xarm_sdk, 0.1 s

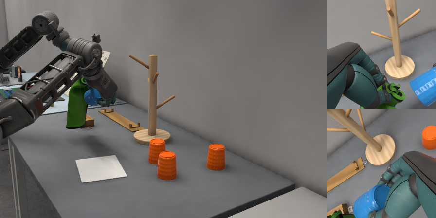R 452 -76 1007, 5 87 -49, 71 -38 -59, 43, tips 16 16 124, 21 74 126, 4 74 125, -12 67 122. L 457 43 1043, -1 -35 -94, -100 5 0, 2, tips 16 -33 125, 22 -51 126, 4 -49 126, -12 -47 122. Base. Camera 7 -1094 1262, 55 79 -27, 82 -56 2
right.set_servo_cartesian([452.1, -76.2, 1007.2, -129.7, -40.0, 24.5])
right.set_gripper_position(378)
right.move_thumb(15.7, 16.3, 124.2)
right.move_index(20.9, 73.9, 125.6)
right.move_middle(3.8, 74.1, 125.4)
right.move_ring(-12.2, 67.3, 121.6)
left.set_servo_cartesian([457.2, 42.7, 1043.4, -179.9, -20.3, -92.7])
left.set_gripper_position(21)
left.move_thumb(15.9, -32.6, 124.6)
left.move_index(21.9, -51.0, 125.9)
left.move_middle(4.1, -49.1, 126.3)
left.move_ring(-12.2, -46.9, 122.0)
base.move(0.0, 0.0, 0.0)

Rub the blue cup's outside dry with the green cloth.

right.set_servo_cartesian([454.2, -51.6, 998.1, -122.7, -30.2, 14.3])
right.set_gripper_position(246)
right.move_thumb(16.9, 41.8, 118.6)
right.move_index(20.3, 58.0, 122.2)
right.move_middle(4.5, 63.2, 122.4)
left.set_servo_cartesian([457.0, 24.8, 1035.3, -179.8, -20.3, -92.8])
left.set_gripper_position(0)
left.move_thumb(21.0, -78.6, 99.4)
left.move_index(17.1, -22.4, 109.7)
left.move_middle(5.3, -33.7, 117.3)
left.move_ring(-12.1, -46.7, 121.9)
